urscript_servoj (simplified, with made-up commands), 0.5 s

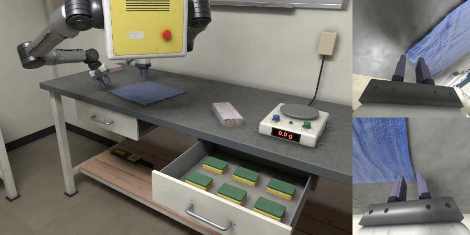R joints 62 13 -76 57 65 -87 -78, 609 -101 219, -9 -6 -99, 85 51 -11, 26. L joints 48 42 -73 100 77 -64 39, 464 141 221, -5 -43 -90, -17 -88 44, 26. Torso joints 481. Base. Camera -1157 212 700, 88 -26 -40, -28 -96 1
right: servoj([1.0860, 0.2274, -1.3339, 0.9985, 1.1299, -1.5188, -1.3629])
right: rq_move(184)
left: servoj([0.8419, 0.7369, -1.2745, 1.7474, 1.3458, -1.1228, 0.6834])
left: rq_move(185)
set_torso([0.481])
set_base([0.000, 0.000, 0.0000])

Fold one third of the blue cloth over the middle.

left: servoj([0.9747, 0.6020, -1.4014, 1.6683, 1.2776, -1.3332, 0.2856])
set_base([0.000, 0.000, 0.0003])
